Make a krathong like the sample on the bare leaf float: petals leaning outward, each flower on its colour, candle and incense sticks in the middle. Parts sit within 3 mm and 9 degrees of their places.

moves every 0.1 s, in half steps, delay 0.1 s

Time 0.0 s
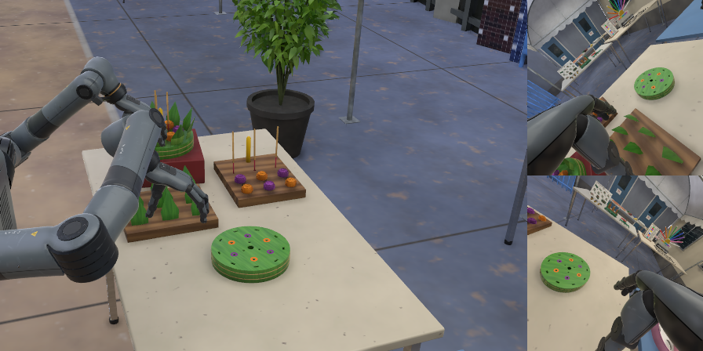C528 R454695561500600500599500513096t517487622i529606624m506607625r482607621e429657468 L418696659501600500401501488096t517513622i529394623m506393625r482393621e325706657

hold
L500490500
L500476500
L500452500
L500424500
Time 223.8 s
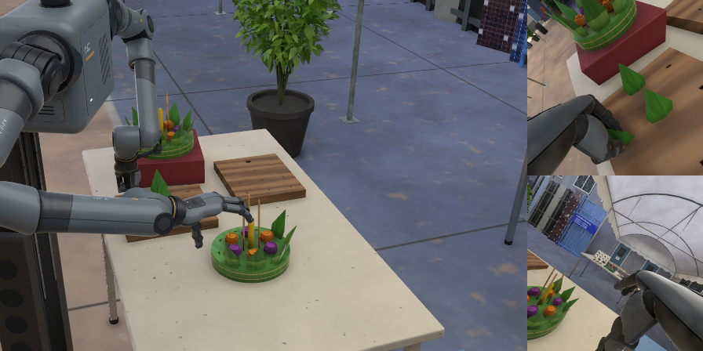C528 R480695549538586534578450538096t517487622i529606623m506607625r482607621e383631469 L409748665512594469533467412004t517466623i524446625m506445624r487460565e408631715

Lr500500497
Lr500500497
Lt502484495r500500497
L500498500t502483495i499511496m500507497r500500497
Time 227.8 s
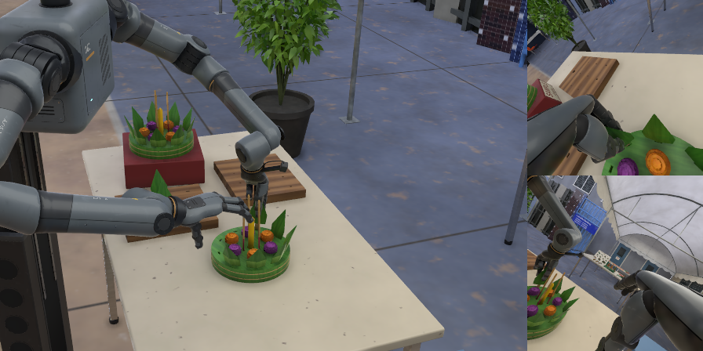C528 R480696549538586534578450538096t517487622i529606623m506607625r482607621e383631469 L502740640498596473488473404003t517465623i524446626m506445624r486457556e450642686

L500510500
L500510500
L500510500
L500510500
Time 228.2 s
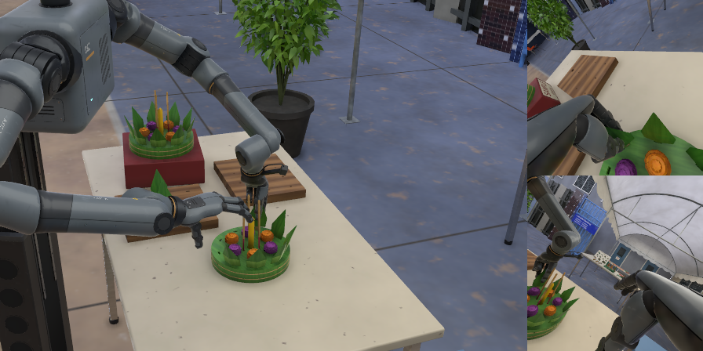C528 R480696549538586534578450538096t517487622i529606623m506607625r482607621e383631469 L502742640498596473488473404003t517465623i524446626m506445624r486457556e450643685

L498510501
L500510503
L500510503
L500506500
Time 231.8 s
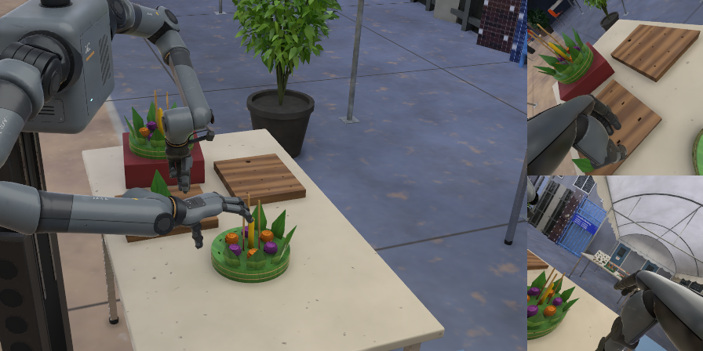C528 R480696549538586534578450538096t517487622i529606623m506607625r482607621e383631469 L442727651508595469521468407026t516475624i525432625m506432625r487460566e424628712

L378506510496478501500
L389506509498484501500
L405504508498490501500
L435502504498494501500
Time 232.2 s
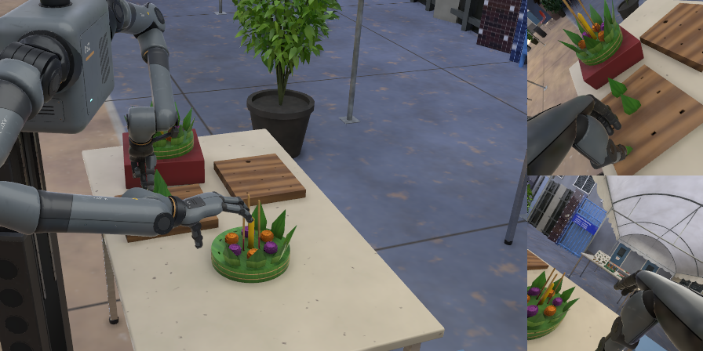C528 R480695549538586534578450538096t517487622i529606623m506607625r482607621e383631469 L419729653513594469532466411026t516475624i525432625m506432625r487460566e414627715

L458502503
L482502503
hold
hold
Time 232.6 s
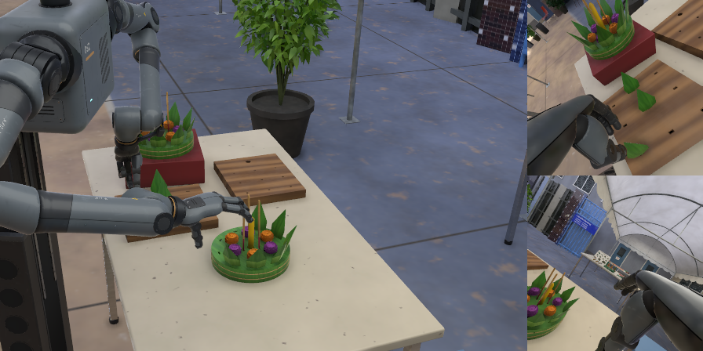C528 R480695549538586534578450538096t517487622i529606623m506607625r482607621e383631469 L413729654512594468533466412026t516475624i525432625m506432625r487460566e412627716

L502510496
L501522492
L504540488
L507554483
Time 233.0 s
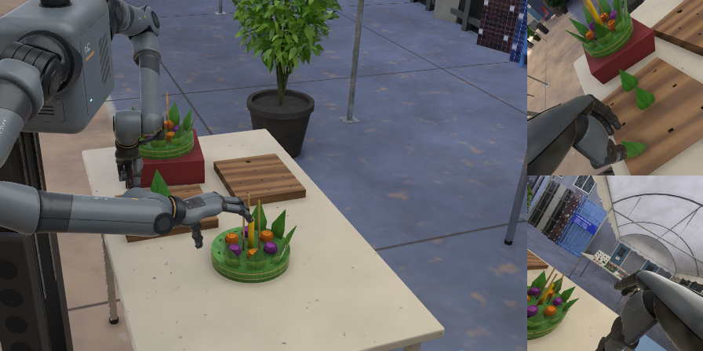C528 R480695549539586534578450538096t517487622i529606623m506607625r482607621e383631469 L414734652512594469533466412026t516475624i525432625m506432625r487460566e412631714

L510560479
L508558480
L506546484
L502528489
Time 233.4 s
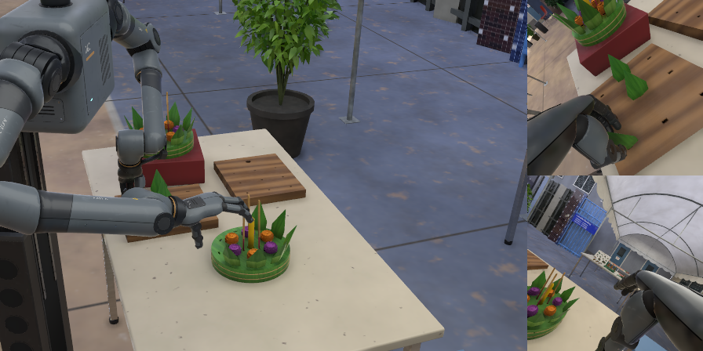C528 R480696549538586534578450538096t517487622i529606623m506607625r482607621e383631469 L416746648512594468533466412026t516475624i525432625m506432625r487460566e413642709

L501512494
hold
hold
Lt500496500i500503500m500503500
Lt500494500i499506500m500505500
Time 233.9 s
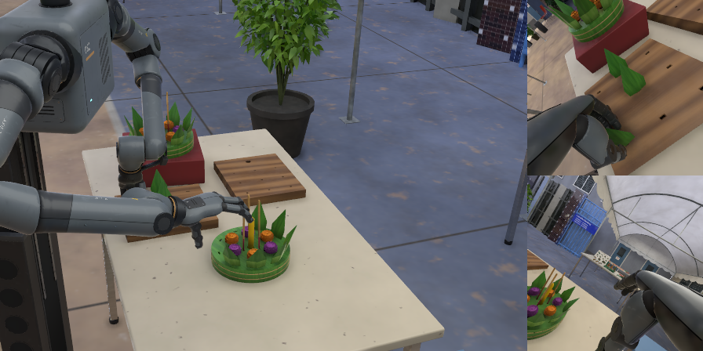C528 R480696549538586534578450538096t517487622i529606623m506607625r482607621e383631469 L416748647512594468533466412026t516475624i525432625m506432625r487460566e413643708

Lt500494500m500505500
Lt500495500i499506500m500505500
Lt500495500i499506500m500505500
Lt500495500i499506500m500505500
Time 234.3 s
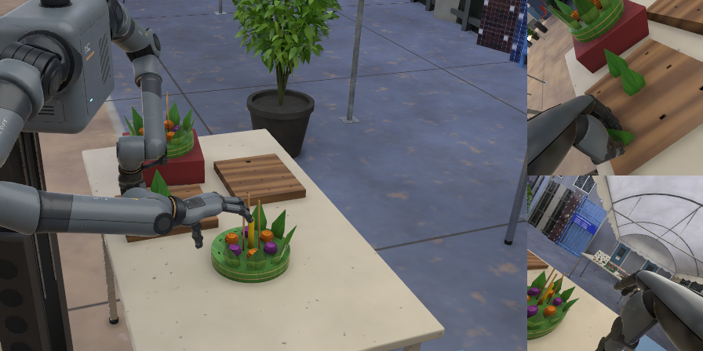C528 R480695549538586534578450538096t517487622i529606623m506607625r482607621e383631469 L416747647512594468533466412011t517467624i525440625m506439625r487460566e413643708

Lt500495500i499506500m500505500
Lt500500499i499507500m500505500
Li500502499m500505500
Lt501493498i500504498m500502499
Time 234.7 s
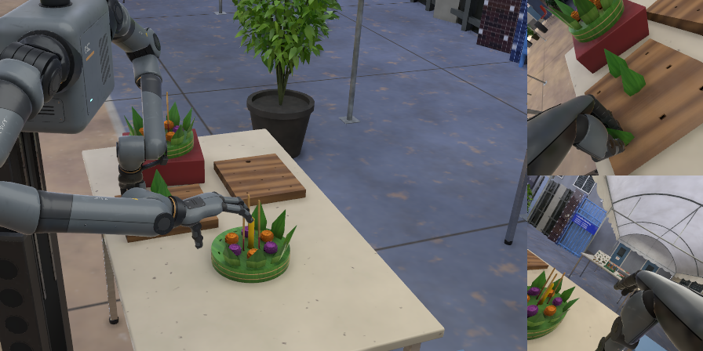C528 R480696549538586534578450538096t517487622i529606623m506607625r482607621e383631469 L416747647512594469533466412006t516468624i524446626m506444625r487460566e413643708

Lt502483496i500506497m500503498r500500498
Lt503476492i499510496m500506496r500500497
Lt503476491i499512495m500509495
Lt503478492i499513495r500500497
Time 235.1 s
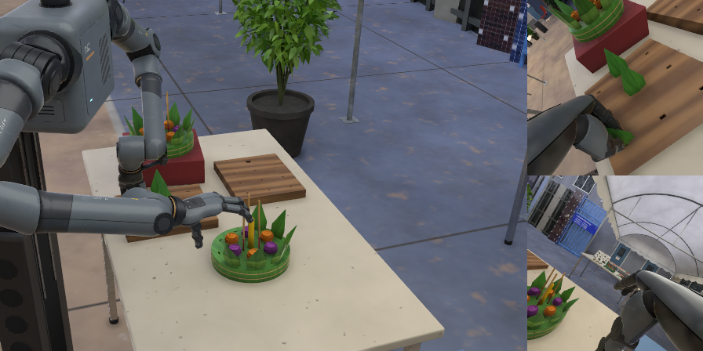C528 R480696549538586534578450538096t517487622i529606623m506607625r482607621e383631469 L416747647512594468533466412003t516464623i524445625m506444625r487460564e413643708

Lr500500497
hold
Lr500500497
L498498501
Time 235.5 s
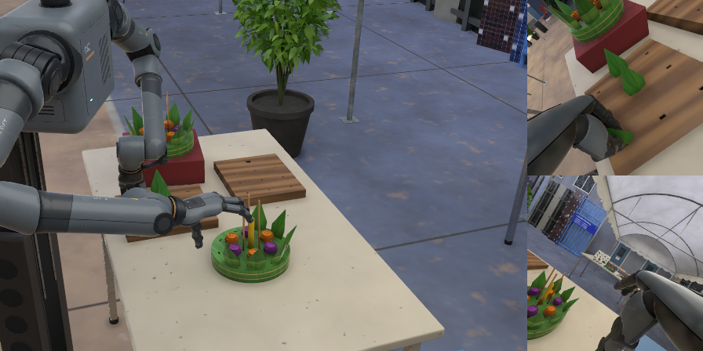C528 R480696549538586534578450538096t517487622i529606623m506607625r482607621e383631469 L416747647512594468533466412003t516464624i524445625m506444624r487460561e413643708

L500488503
L500474503r500499498
L500460503
L501454504
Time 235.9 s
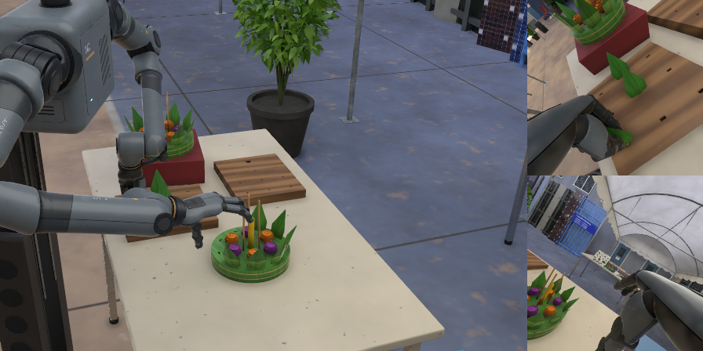C528 R480696549538586534578450538096t517487622i529606623m506607625r482607621e383631469 L416742648512594468533466412003t516464624i524445625m506444624r487459558e413640710

L514462510500496500500r500499499
L530474515501486502500
L547482518501466502500
L558488523503448500500
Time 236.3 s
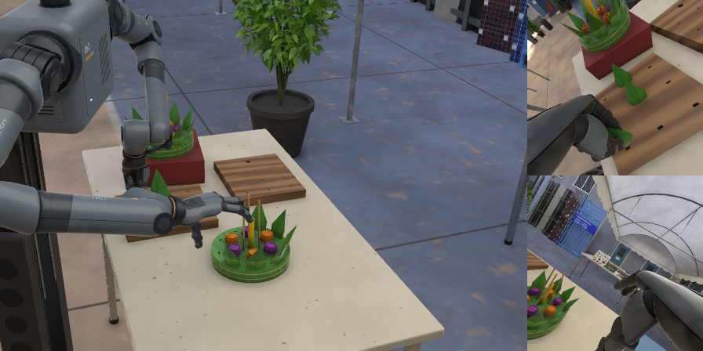C528 R480695549539586534578450538096t517487622i529606623m506607625r482607621e383631469 L421736651516594471544467417003t516464624i524445625m506444624r487458557e415634713

L564490521503434500500
L567490516502426503500
L570492512501426504500
L571492507500426503500
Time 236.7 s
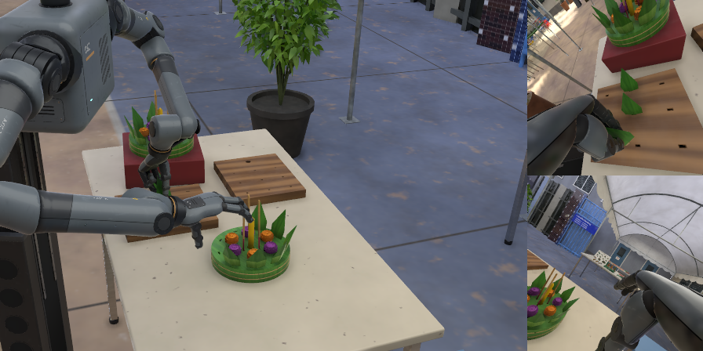C528 R480695549539586534578450538096t517487622i529606623m506607625r482607621e383631469 L436734655526595484581470450003t516464624i524445625m506444624r487458557e416633713

L570492500501426502500
L571494494501424502500
L572494484500426503500
L572494477500430503500
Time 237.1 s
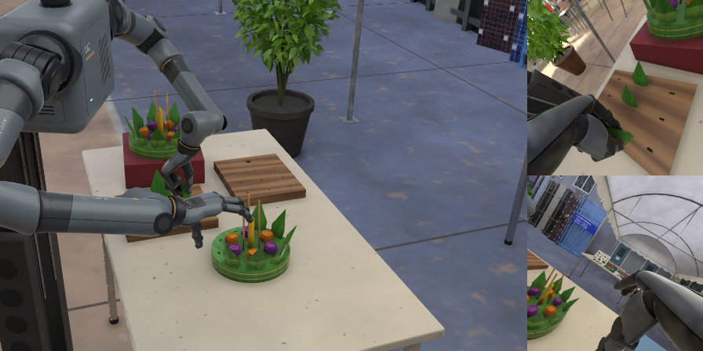C528 R480695549538586534578450538096t517487622i529606623m506607625r482607621e383631469 L452732654528596500596472501003t516464624i524445625m506444624r487458557e418637710

L568494465498442501500
L564494453498458501500
L562494432500476500500
L559496410
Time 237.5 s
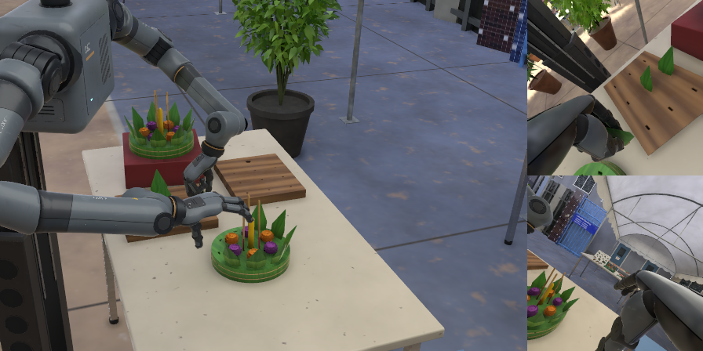C528 R480695549539586534578450538096t517487622i529606623m506607625r482607621e383631469 L466731644525596509590473533003t516464624i524445625m506444624r487458557e426645703

L546498392
L532500382
L517502381
L505506392
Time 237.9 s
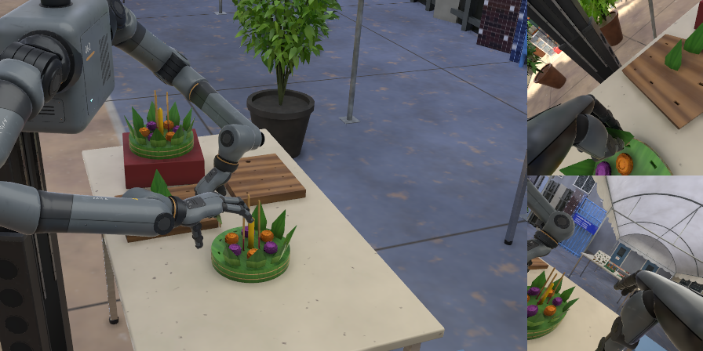C528 R480696549538586534578450538096t517487622i529606623m506607625r482607621e383631469 L474731619525596509590473533003t516464624i524445625m506444624r487458557e438654686

L497512419
L496516449
L497522478
L498526494
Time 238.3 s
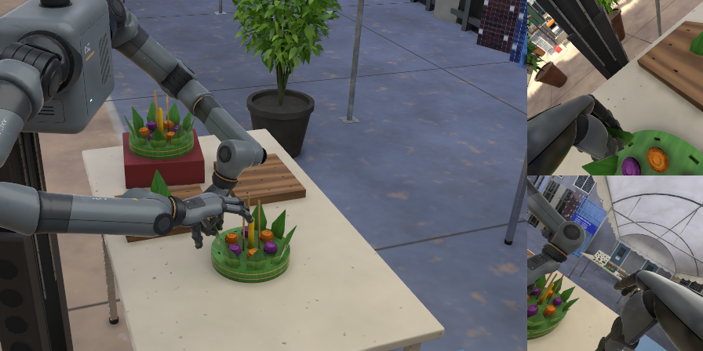C528 R480696549538586534578450538096t517487622i529606623m506607625r482607621e383631469 L473734607526596510590472533003t516464624i524445625m506444624r487458557e442658677

L498518501
hold
hold
hold
L500502500
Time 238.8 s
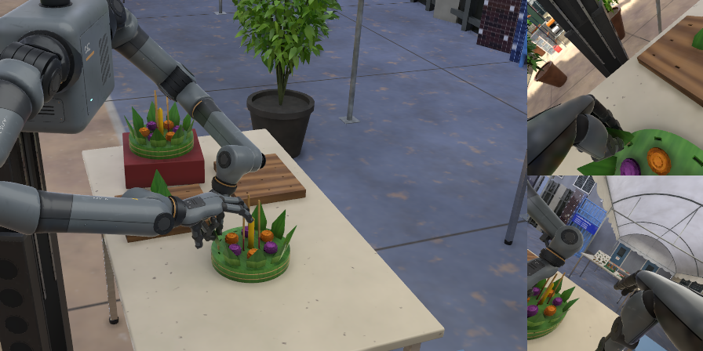C528 R480696549538586534578450538096t517487622i529606623m506607625r482607621e383631469 L473737607526596509590473533003t516464624i524445625m506444624r487458557e442658676

L502506499499498498500
L502510499498496497500
L500510500
L500510500499498498500
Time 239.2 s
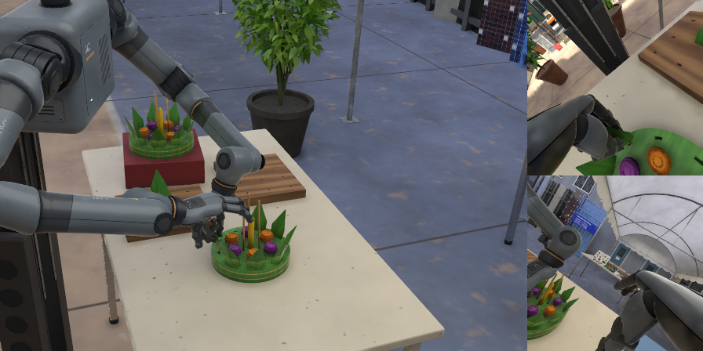C528 R480696549538586534578450538096t517487622i529606623m506607625r482607621e383631469 L473739607527596509589472535003t516464624i524445625m506444624r487458557e441659676

L500510500
L500510500
L500510500
L499510498
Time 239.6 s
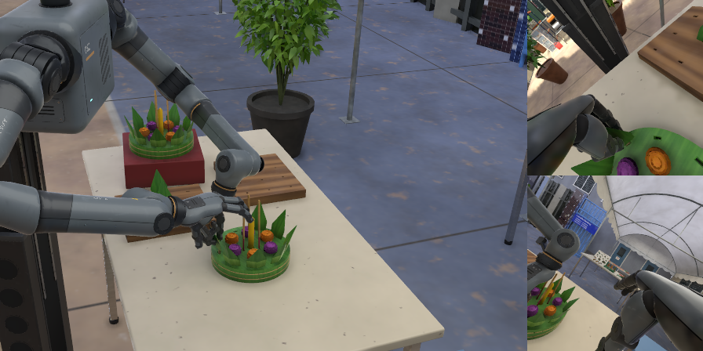C528 R480696549538586534578450538096t517487622i529606623m506607625r482607621e383631469 L473741607527596509589471536003t516464624i524445625m506444624r487458557e440659675

L497510500
L498510501
L500510500
L500510500
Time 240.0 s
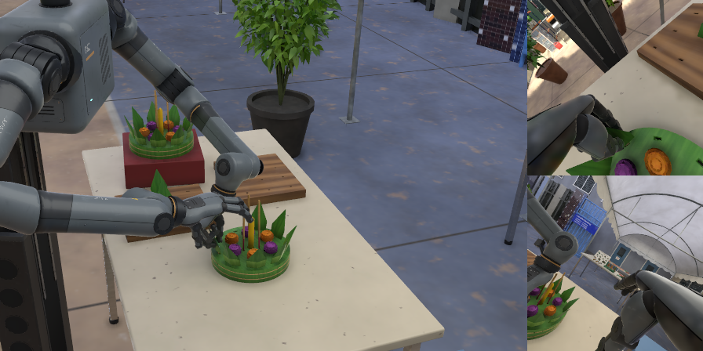C528 R480695549538586534578450538096t517487622i529606623m506607625r482607621e383631469 L473743606527596509589471536003t516464624i524445625m506444625r487458557e440660675

L500512500
hold
L500504500
hold
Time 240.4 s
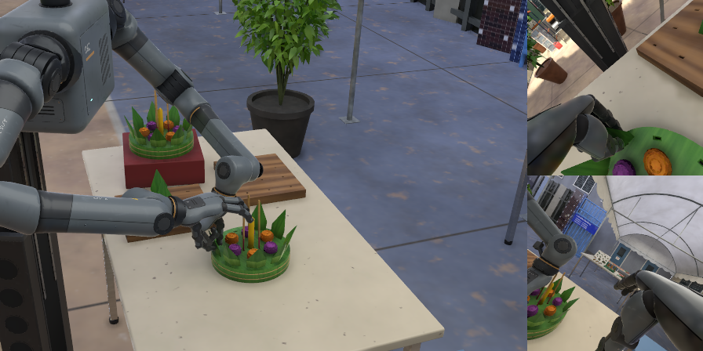C528 R480695549539586534578450538096t517487622i529606623m506607625r482607621e383631469 L473745606527596509589471536003t516464624i524445625m506444624r487458557e440660674

hold
L500500500
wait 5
Lt502489497i499507498m500505498
Lt501500500i500501500m500501500
Lt500501500i500499500m500499500
Lt500501500i500498500m500498500
Lt500501499i500498499m500497499
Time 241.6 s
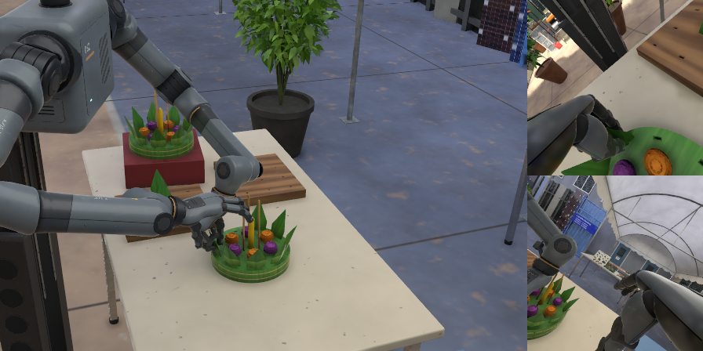C528 R480695549538586534578450538096t517487622i529606623m506607625r482607621e383631469 L473745606527596509589471536007t516466624i524443626m506442625r487458557e440660674

Lt500502500i500497500m500497500
Lt500508500i501490500m500492500r500501504
Lt500507500i501491500r500501505
Lt500504500i501494499r500501505
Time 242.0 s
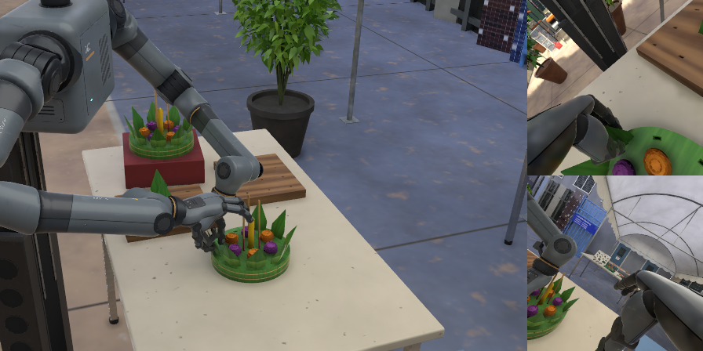C528 R480696549538586534578450538096t517487622i529606623m506607625r482607621e383631469 L473745606527596509589471536020t516472624i525435625m506436625r487459560e440660674

Lr500501505
Lr500501505
hold
L497494500
